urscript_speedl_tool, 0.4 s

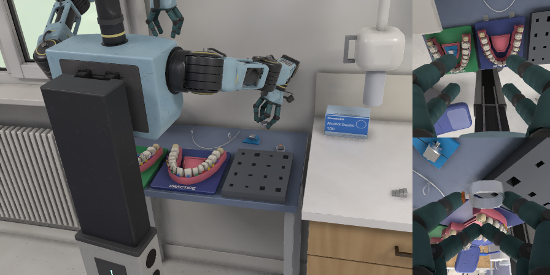R 143 786 1446, -47 86 -19, 39 1 -92, 37, tips 18 -25 131, 19 28 131, -19 6 125, -19 -7 125. L -170 433 1472, 0 100 0, 92 0 -40, 50, tips 19 33 131, 19 -33 131, -19 -33 131, -19 33 131. Base. Camera 913, -4 50 86, 100 8 0

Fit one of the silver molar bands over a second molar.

speedl(in_tool([-0.096, 0.008, 0.031, -1.02, -0.01, -1.72]), a=5) # right
rq_move(205) # right
set_thumb([0.000, 0.000, 0.000]) # right
set_index([0.000, 0.000, 0.000]) # right
set_middle([0.000, 0.000, 0.000]) # right
set_ring([0.000, 0.000, 0.000]) # right
speedl(in_tool([0.000, -0.001, 0.000, 0.00, 0.00, 0.00]), a=5) # left
rq_move(140) # left
set_thumb([0.000, 0.000, 0.000]) # left
set_index([0.000, 0.000, 0.000]) # left
set_middle([0.000, 0.000, 0.000]) # left
set_ring([0.000, 0.000, 0.000]) # left
set_base([0.000, 0.000, 0.000])
